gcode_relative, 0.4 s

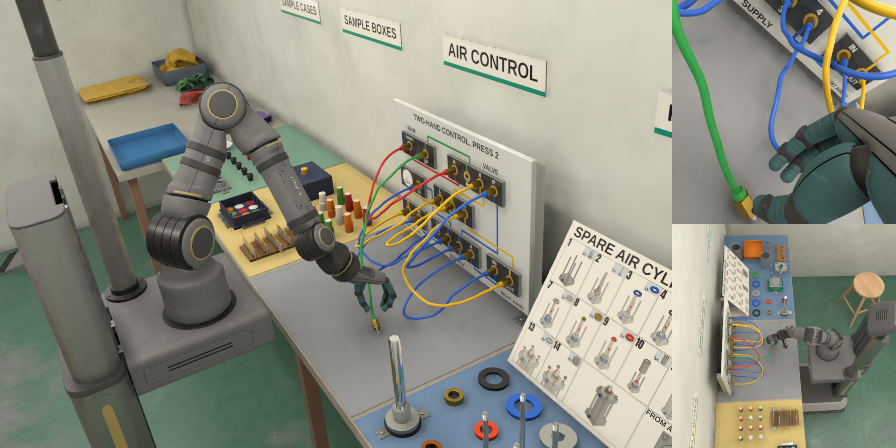R 400 -102 59, 0 1 -100, 96 -29 0, 22, tips 13 22 104, 18 57 105, 3 57 106. Base. Camera -88 -1128 881, 34 81 -48, 89 -44 -12

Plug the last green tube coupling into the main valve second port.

G91 G1 X-2.7 Y-5.5 Z-8.9 A15.0 B0.1 C1.4 S21.9
